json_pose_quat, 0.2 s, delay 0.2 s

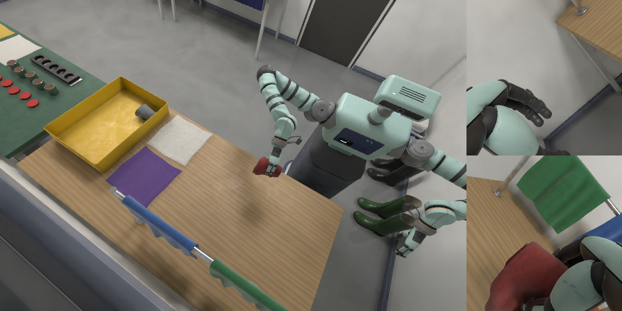R 474 -310 1023, 17 1 -99, 98 9 17, 21, tips 13 22 105, 18 56 105, 3 55 106. L 492 271 972, 0 -1 -100, -100 0 0, 40, tips 13 -13 104, 18 -66 105, 3 -66 105. Base. Camera 968 -324 1832, -50 -17 -85, -46 88 10
{"right": {"position": [0.474, -0.310, 1.023], "rotation": [0.058, 0.671, 0.736, 0.062], "gripper": 0.021, "thumb": [0.013, 0.022, 0.105], "index": [0.018, 0.056, 0.105], "middle": [0.003, 0.055, 0.106]}, "left": {"position": [0.492, 0.271, 0.972], "rotation": [0.004, 0.708, -0.706, 0.003], "gripper": 0.040, "thumb": [0.013, -0.013, 0.104], "index": [0.018, -0.066, 0.105], "middle": [0.003, -0.066, 0.105]}, "base": [0.000, 0.000, 0.000]}

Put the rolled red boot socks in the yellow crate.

{"right": {"position": [0.475, -0.311, 1.023], "rotation": [0.057, 0.672, 0.736, 0.063], "gripper": 0.018, "thumb": [0.013, 0.025, 0.104], "index": [0.018, 0.055, 0.105], "middle": [0.003, 0.054, 0.105]}, "left": {"position": [0.492, 0.270, 0.972], "rotation": [0.003, 0.708, -0.706, 0.002]}, "base": [0.001, -0.072, -0.001]}
